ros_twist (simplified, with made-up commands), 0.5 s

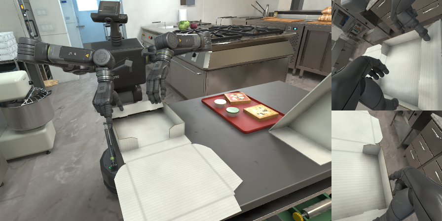R 584 -110 904, 1 20 -98, 85 -52 -10, 69, tips 15 -11 122, 15 104 124, 6 44 74, -10 40 66, -22 39 60. L 596 65 954, 16 7 -98, -65 76 -5, 60, tips 15 -9 124, 21 -84 125, 4 -85 125, -12 -85 121, -26 -83 111. Base. Camera 1316 -151 1279, -84 28 -46, 35 94 -6

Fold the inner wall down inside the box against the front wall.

right_twist: {linear: {x: 0.001, y: 0.000, z: 0.000}, angular: {x: 0.00, y: 0.00, z: 0.00}}
right_gripper: {position: 0.054}
right_thumb: {thumb_x: -0.002, thumb_y: -0.001, thumb_z: 0.001}
right_index: {index_x: 0.000, index_y: 0.000, index_z: 0.000}
right_middle: {middle_x: 0.000, middle_y: 0.000, middle_z: 0.000}
right_ring: {ring_x: 0.000, ring_y: 0.000, ring_z: 0.000}
right_little: {little_x: 0.000, little_y: 0.000, little_z: 0.000}
left_twist: {linear: {x: -0.080, y: -0.028, z: 0.002}, angular: {x: -0.29, y: -0.04, z: 0.62}}
left_gripper: {position: 0.060}
left_thumb: {thumb_x: 0.000, thumb_y: 0.000, thumb_z: 0.000}
left_index: {index_x: 0.000, index_y: 0.000, index_z: 0.000}
left_middle: {middle_x: 0.000, middle_y: 0.000, middle_z: 0.000}
left_ring: {ring_x: 0.000, ring_y: 0.000, ring_z: 0.000}
left_little: {little_x: 0.000, little_y: 0.000, little_z: 0.000}
cmd_vel: {linear: {x: 0.000, y: 0.000}, angular: {z: 0.000}}
